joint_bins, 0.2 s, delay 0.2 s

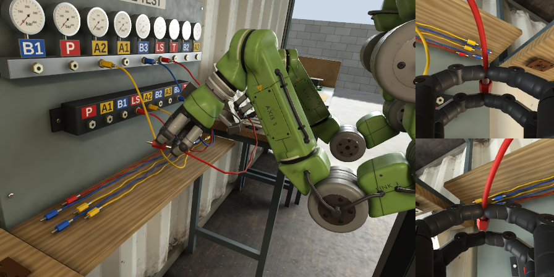R joints -3 -33 65 108 112 137 58, 462 -248 180, 52 -25 -82, 44 90 0, 0, tips 19 -7 131, 18 7 131, -18 6 132, -18 -5 132. L joints -1 -32 70 108 106 144 49, 463 261 224, 55 26 -79, -44 90 -1, 0, tips 18 8 130, 18 -7 131, -18 -6 131, -18 5 131. Torso joints 657. Base. Camera 176 708 452, 37 -86 -36, -90 -43 10

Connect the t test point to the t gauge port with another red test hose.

132 135 132 120 137 129 114 0 128 128 128 128 128 128 128 128 128 128 128 128 108 138 145 108 117 137 124 0 128 127 128 128 129 127 128 129 128 128 127 128 128 128 128 128
